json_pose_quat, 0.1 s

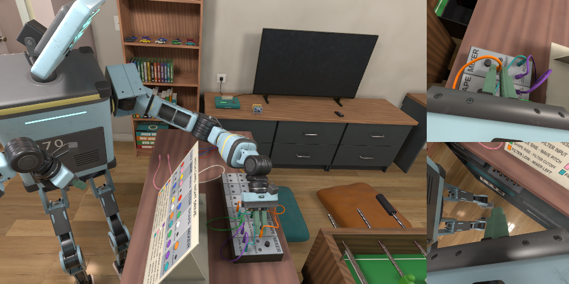R 288 9 186, -16 50 -85, 95 30 0, 0. L 657 453 90, 60 -30 -74, -45 -89 0, 9. Base. Camera 1005 -9 781, -68 48 -55, 54 84 7
{"right": {"position": [0.288, 0.009, 0.186], "rotation": [0.220, -0.568, -0.777, -0.161], "gripper": 0.000}, "left": {"position": [0.657, 0.453, 0.090], "rotation": [0.084, 0.909, -0.215, 0.348], "gripper": 0.009}, "base": [0.000, 0.000, 0.000]}

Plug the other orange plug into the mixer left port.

{"left": {"position": [0.657, 0.452, 0.087], "gripper": 0.000}}
